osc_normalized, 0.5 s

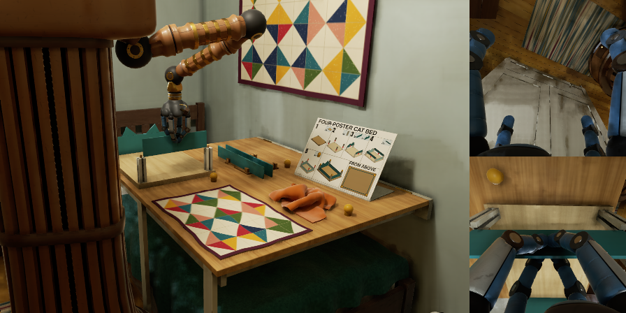R 376 -397 196, 0 0 -100, 40 92 0, 5, tips 0 -12 177, 11 -1 177, -2 13 178, -13 1 178. L 664 328 39, 0 0 -100, 0 -100 0, 195, tips 0 110 179, 110 0 179, 0 -110 179, -110 0 179. Base. Camera -1393 -290 645, 94 -20 -29, -20 -98 2

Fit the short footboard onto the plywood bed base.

[0.001, 0.002, -0.047, 0.000, 0.000, 0.000, 1.00, 0.000, 0.000, 0.000, 0.000, 0.000, 0.000, 0.000, 0.000, 0.000, 0.000, 0.000, 0.000, 0.000, 0.000, 0.000, 0.000, 0.000, 0.000, -1.00, 0.000, 0.000, 0.000, 0.000, 0.000, 0.000, 0.000, 0.000, 0.000, 0.000, 0.000, 0.000, 0.000, 0.000, 0.000]
